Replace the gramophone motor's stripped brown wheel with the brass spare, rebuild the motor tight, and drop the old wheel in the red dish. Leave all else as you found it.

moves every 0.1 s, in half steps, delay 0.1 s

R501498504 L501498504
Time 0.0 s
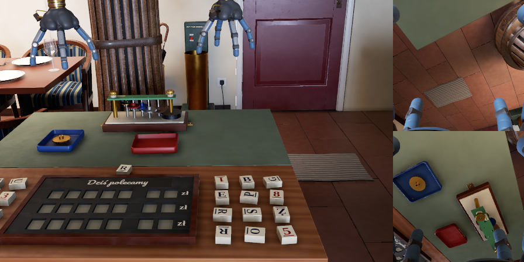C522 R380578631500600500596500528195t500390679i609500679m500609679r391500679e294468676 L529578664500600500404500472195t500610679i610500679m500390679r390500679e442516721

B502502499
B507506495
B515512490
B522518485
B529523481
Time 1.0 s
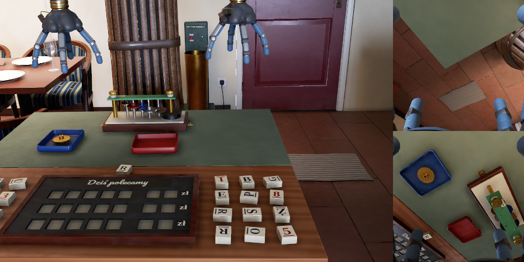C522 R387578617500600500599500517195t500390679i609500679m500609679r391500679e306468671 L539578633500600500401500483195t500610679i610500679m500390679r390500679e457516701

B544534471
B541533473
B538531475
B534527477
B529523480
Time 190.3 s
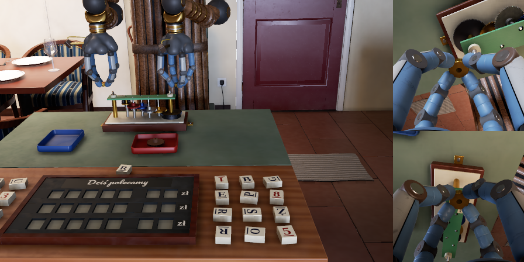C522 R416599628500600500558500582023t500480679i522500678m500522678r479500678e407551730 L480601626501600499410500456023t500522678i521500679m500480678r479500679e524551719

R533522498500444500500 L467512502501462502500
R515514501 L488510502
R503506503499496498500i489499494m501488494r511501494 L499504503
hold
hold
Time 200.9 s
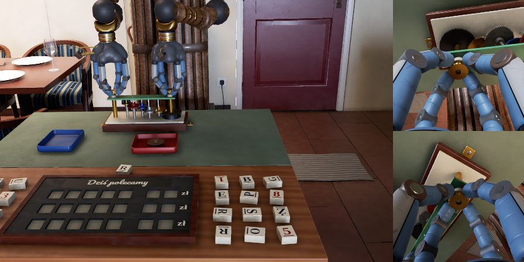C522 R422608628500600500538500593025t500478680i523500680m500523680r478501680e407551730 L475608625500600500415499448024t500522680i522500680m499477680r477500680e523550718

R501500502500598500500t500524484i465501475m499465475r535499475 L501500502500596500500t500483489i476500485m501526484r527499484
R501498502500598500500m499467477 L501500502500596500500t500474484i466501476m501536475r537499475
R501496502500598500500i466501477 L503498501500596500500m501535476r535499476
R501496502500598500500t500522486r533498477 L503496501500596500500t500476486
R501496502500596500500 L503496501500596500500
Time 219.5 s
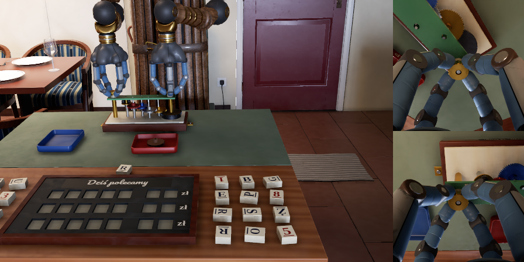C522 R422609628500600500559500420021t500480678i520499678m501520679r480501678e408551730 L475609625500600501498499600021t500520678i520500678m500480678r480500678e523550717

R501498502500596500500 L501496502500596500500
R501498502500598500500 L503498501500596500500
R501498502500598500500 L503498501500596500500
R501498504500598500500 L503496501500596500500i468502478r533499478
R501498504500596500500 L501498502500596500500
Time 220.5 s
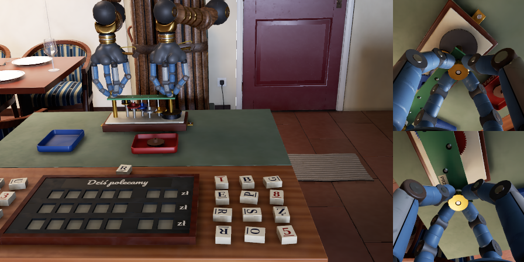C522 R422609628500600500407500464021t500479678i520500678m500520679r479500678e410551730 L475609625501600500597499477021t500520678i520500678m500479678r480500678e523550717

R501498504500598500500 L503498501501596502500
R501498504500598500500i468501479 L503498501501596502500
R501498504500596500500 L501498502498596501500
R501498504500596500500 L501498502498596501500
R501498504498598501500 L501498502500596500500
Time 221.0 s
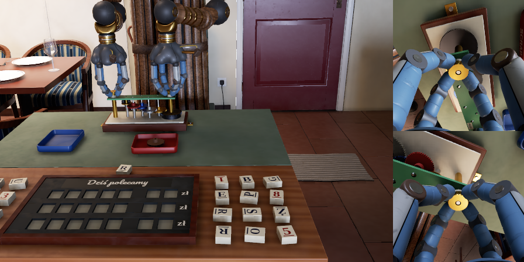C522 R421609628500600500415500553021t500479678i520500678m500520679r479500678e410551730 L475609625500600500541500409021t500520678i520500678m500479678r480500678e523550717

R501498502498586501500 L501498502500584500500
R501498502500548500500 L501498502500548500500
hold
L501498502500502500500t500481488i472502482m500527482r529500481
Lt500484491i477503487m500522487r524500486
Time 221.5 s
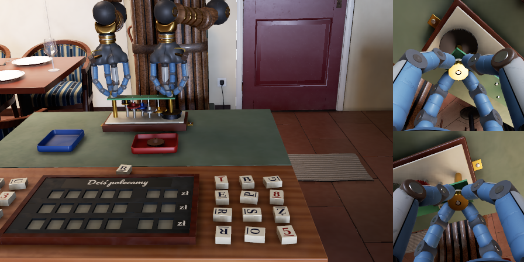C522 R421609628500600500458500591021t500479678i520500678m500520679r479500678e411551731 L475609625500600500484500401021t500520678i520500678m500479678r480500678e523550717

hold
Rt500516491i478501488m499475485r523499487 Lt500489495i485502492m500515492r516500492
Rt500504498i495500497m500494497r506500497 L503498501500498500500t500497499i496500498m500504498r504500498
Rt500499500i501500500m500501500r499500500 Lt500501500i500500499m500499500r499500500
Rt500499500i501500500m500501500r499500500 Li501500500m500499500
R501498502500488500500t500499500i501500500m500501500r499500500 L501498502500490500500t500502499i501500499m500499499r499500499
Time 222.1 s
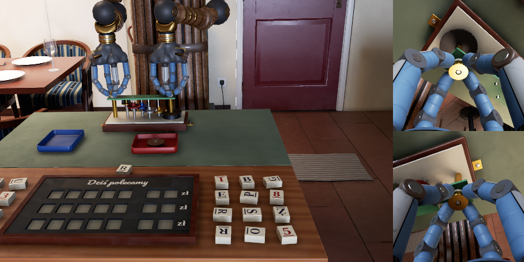C522 R421609628500600500458500591025t500477679i522500678m500522680r477500679e411551731 L475609625500600500485500401025t500522679i522500678m500477679r477500679e523550717

R503498501500452500500t500498499i502500499m500502499r498500499 L501498502500452500500t500502499i502500499m500498499r498500499
R503498501500418500500t500494499i506500499m500507499r495500499 L501498502500418500500t500506500i506500500m500495500r494500500
R501498502500404500500t500493500i507500500m500508499r494500500 L501500502500406500500i507500501m500494501r493500500
R501498502500404500500t500496500i507500500r496500500 L501500502500404500500i505500501m500495501
R501500502500404500500i502500501m500502500 L501498502499404498500r498500500
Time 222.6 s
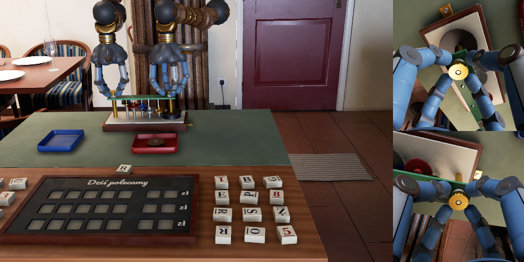C522 R421609628500600500413500550038t500471679i528500678m500528678r472500678e410551730 L475609625500600500544500410036t500528678i528500678m500472679r472500678e523550717

R501500502500404500500t500501500 L501498502499404498500m500499500
R499498503500404500500 L501498502500404500500
R501498502500402500500 L501500502500404500500
R501498502500402500500 L501498502500404500500
R501498502500404500500 L501498502500404500500
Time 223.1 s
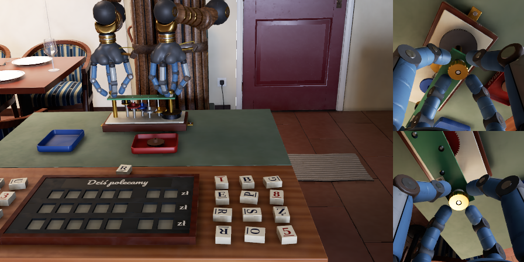C522 R422609628500600500408500461038t500471679i529500679m500529679r472500678e410551730 L475609625501600500598500480038t500529678i529500679m500471679r470500678e523550717

R501498502500404500500 L501498502500404500500
R501500502500404500500 L501500502500404500500
R501500502500404500500 L501500502500404500500
R501498502500402500500 L501498502500404500500
R501498502500402500500 L501498502500404500500
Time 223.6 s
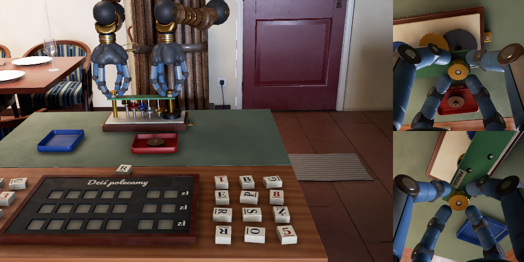C522 R421609628500600500475500403038t500471679i529500679m500529679r472500678e409551731 L475609625500600501576499565038t500529678i529500679m500471679r470500678e523550717

R503498501500404500500 L501498502498404501500
R501498502500404500500 L501498502498404501500
R501498502500404500500 L501500502500404500500
R501498502500404500500 L501500502500404500500
R501500502500402500500 L501498502500404500500
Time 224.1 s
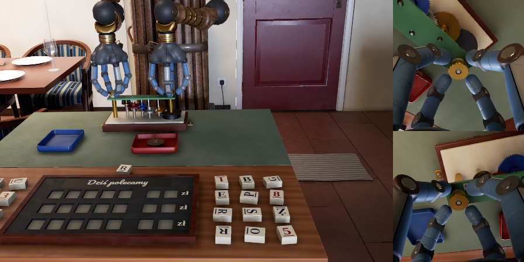C522 R422609628500600500562500421038t500471679i529500679m500529679r472500678e408551730 L475609625500600500495500600038t500529678i529500679m500471679r470500678e523550717

R501500502500402500500 L501498502500404500500
R503498501498404501500 L501498502500404500500
R501498502498404501500 L503500503500404500500
R501498502500404500500 L503498503498404501500
R501498502500404500500 L501498502498404501500
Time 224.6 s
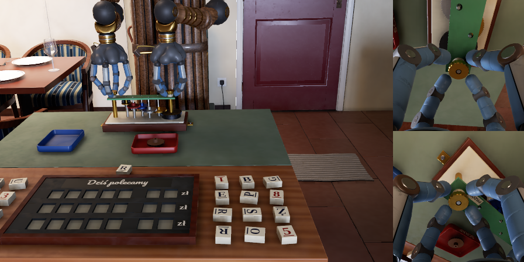C522 R421609628500600500600500501038t500471679i529500679m500529679r472500678e408551731 L475609625500600500418500557038t500529678i529500679m500471679r470500678e523550717

R501498502500404500500 L499500503500404500500
R501500502500402500500 L501500502500404500500
R501498502498402501500 L501498502500404500500
R501498502498404501500 L501498502500404500500
R501498502500404500500 L501498502500404500500
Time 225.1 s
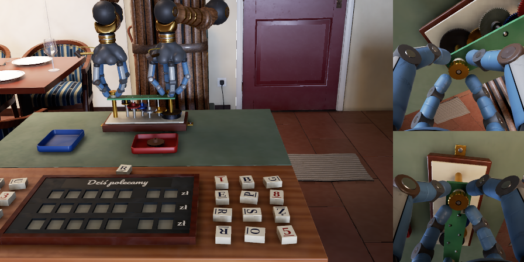C522 R421609628500600500559500581038t500471679i529500679m500529679r472500678e407551730 L475609625500600500405500469038t500529678i529500679m500471679r470500678e523550717

R501498502500422500500 L501498502498422501500
R501498502498460501500 L501500502498462501500
L501500502500490500500
R501500502500500500500
hold
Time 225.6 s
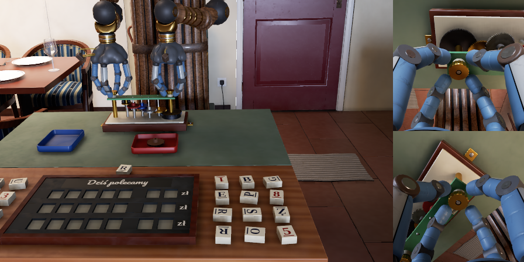C522 R421609628500600500518500598038t500471679i529500679m500529679r472500678e406551730 L475609625500600500428500431038t500529678i529500679m500471679r470500678e523550718

hold
Rt500505500i496500500m500496500r504500500 Lt500496500i495500500m500505500r504500500
R501498502500498500500 L501498504
R501498504500500500500t500505500i495500500m500496500 Lt500496500r504500500
R501498502500504500500t500505500i495500500m500495500r504500500 L501498502500502500500t500496500i495500500m500505500r505500500
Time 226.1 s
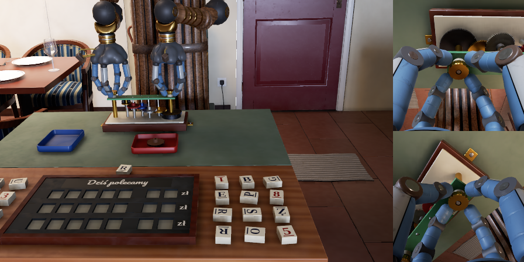C522 R421609628500600500517500598031t500475679i526500679m500526679r474500678e407551730 L475609626500600500428500431031t500525678i526500679m500474679r473500679e523550718

R501498502t500505500i495500500r504500500 Lt500496500i495500500m500505500
R501498502500506500500t500499500i495500500m500495500 L501500502500506500500t500496500i495500500m500505500r505500500
R501498504500536500500i499500500m500498500r499500500 L501500502500538500500t500501500i499500500m500501500r505500500
R501500504500572500500t500510495i487500493m500487493r512500494 L501500504500574500500t500496498i493500496m500507496r506500497
R503500501500588500500t500521489i474500484m500475484r525500485 L501500502500592500500t500487492i480500488m500521488r519500489
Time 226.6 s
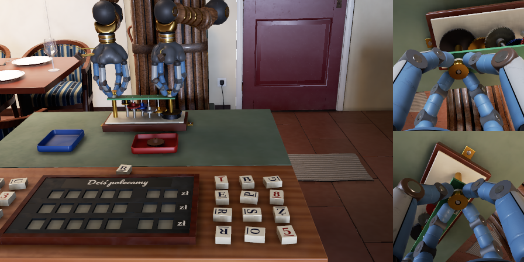C522 R421609628500600500537500593027t500476679i522500679m500522679r476500679e407551730 L475609625500600500415500447026t500523679i522500680m500477680r478500680e523550717

R503498501500590500500t500527484i466501476m500467477r534500477 L503498501500594500500t500478487i468501479m500532479r529499480
R501498502500590500500t500525485 L503498501500594500500t500476485i465501476m501534477r532499477
R501496502500592500500 L501496502501594502500t500477486r532499478
R503496501500592500500i468500478r532498479 L501496502501594502500i466501477
R503496501500590500500 L501496502500594500500r531498479
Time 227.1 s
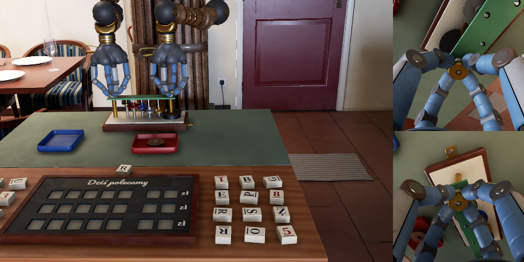C522 R421609628500600500595500532021t500480678i520500678m500521678r479501677e407551731 L475609625500600500406500533021t500521678i521500678m500480678r480501678e523550717

R501496502500590500500 L501496502498594501500
R501496502500592500500 L501496502500594500500
R501496502500592500500 L501496502500594500500
R501496502500590500500 L501496502500594500500
R501496502500590500500 L501496502500594500500
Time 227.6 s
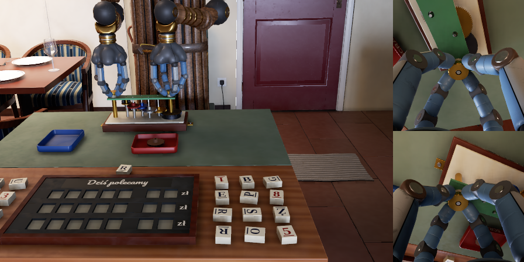C522 R422609628500600500586500449021t500480678i520500678m501521678r479501677e408551731 L475609625500600500466500594021t500521678i521500678m500480678r480500678e523550718

R501496502500592500500 L501496502500594500500
R501496502500592500500 L501496502500594500500i466502477m502533478
R501496502500590500500 L501496502500594500500
R501496502500590500500 L501496502500594500500
R501496502500592500500 L501496504500594500500
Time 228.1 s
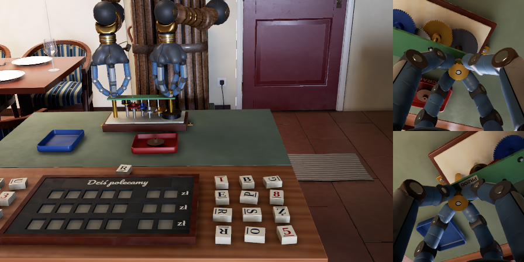C522 R422609628500600500517500402021t500480678i520500678m501520678r479501677e409551730 L475610625500600500552500585021t500521678i521500678m500480678r480500678e523550717

R501496502499592498500 L501496504500592500500
R501496502498590501500 L501496502500592500500
R501496502498590501500 L501496502499594498500
R499496503500592500500i468501478m498468478 L501496504499594498500
R499496503500592500500 L503496503500594500500
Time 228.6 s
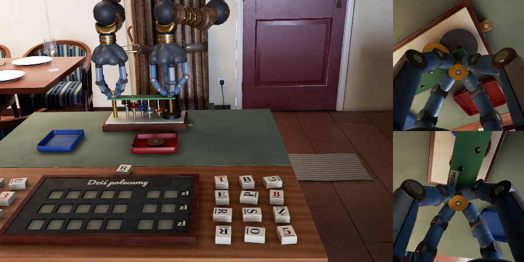C522 R422609628500600500436500423021t500480678i520500678m501520678r479501677e409551731 L475610625500600500599500514021t500521678i521500678m500480678r480500678e523550717

R501496502500590500500 L503496501500594500500
R501496504500590500500 L503496501500594500500
R501496504500592500500 L503496501500594500500i466504477m503533477r531498479
R501496504498592501500 L503496501500594500500
R501496504498592501500 L501496502498596501500
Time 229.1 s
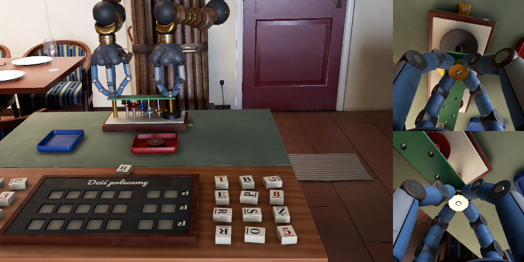C522 R422610628500600500400500498021t500480678i520499678m502520678r479502677e410551730 L475610625500600501573500432021t500521678i520498678m498480678r479502678e523550717

R501496502500592500500i468504478m496468478r531496479 L501496502498596501500i467506477m506533477r532495478
R501496502500584500500 L501496502500586500500
R501496502500550500500i467507478m492468478r529493480 L501496502500552500500i468510477m511533477r532491478
R499496503500518500500t501524485i467508478m490468478r529491481 L499496503500520500500
L499496503i468514478m514533477r532488478
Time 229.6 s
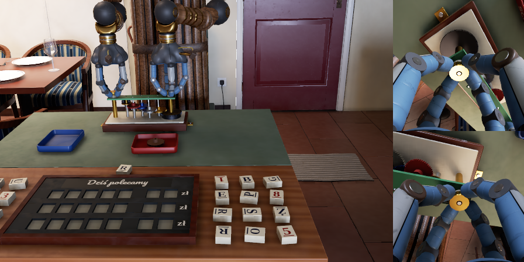C522 R422610628500600500419500559021t500480678i521497678m505521678r481505677e411551731 L475610625500600500516500401021t500521678i518494677m493480678r479505678e523550717

Rt501524485i467510478m489468478r529490481
Rt501518490i476505486m493476486r521495487 Lt500484491i476510485m510525485r524492486
R499496503500502500500t500505498i492502497m497493497r506498497 L499496503500502500500t500495498i493503497m503508497r507497497
Rt500499500i501500500m500501500r499500500 Lt500501500i501500500m500499500r499500500
Rt500499500m500501500r499500500 L501498502500504500500t500501500m500499500r499500500
R500498500500504500500t500499499i501501499m500502499r498500499 L501498502500506500500t500501499i501501499m500498499r498499499
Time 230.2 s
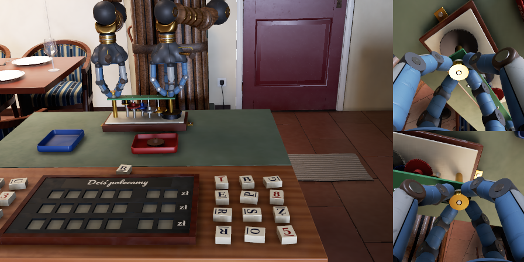C522 R422609628500600500419500559025t500477679i523496679m506522678r479505678e411551731 L475609625500600500516500401025t500523679i521494679m493478679r478506678e523550717

Rt500499499i502501499m499502499r498500499 Lt500502499i501501499m501498499r498499499
R501494502500500500500t500494499i506502500m498507500r494498500 L501494502500500500500t500506500i507502500m502493500r493498500
R499476503t500487499i512502500m496512501r486496501 L501476502t500513500i515505500m504487501r487497501
R496458501500496500500t500482500i516502501m496517502r482496502 L504458501500496500500t500517500i521505500m505483501r483496501
R486452494500482500500t500482500i519502500m497519501r480497501 L517452493500482500500t500518501i521504501m504481501r481497501
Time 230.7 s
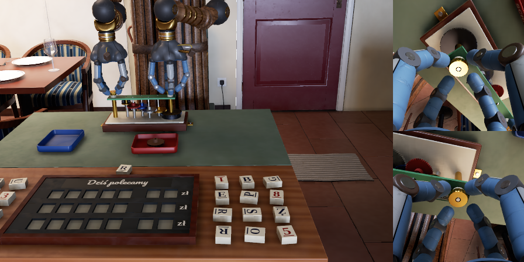C522 R421606628500600500419500559043t500468678i530498678m503530678r470503678e410551731 L475606625500600500515500401043t500533678i530497678m496470678r469503678e523550717

R471458488500464500500t500483501i519501501m498520501r480498501 L531458484500464500500t500518500i519502501m503480500r481498500
R454472481501444502500t500487500i516501500m499516500r484499500 L545472477500444500500t500513500i514501501m502484500r485499500
R442486477501428502500 L556486471500428500500t500508500
R439490473500422500500t500496500 L560490470500420500500i505500500
R440490475500420500500 L560490470500420500500
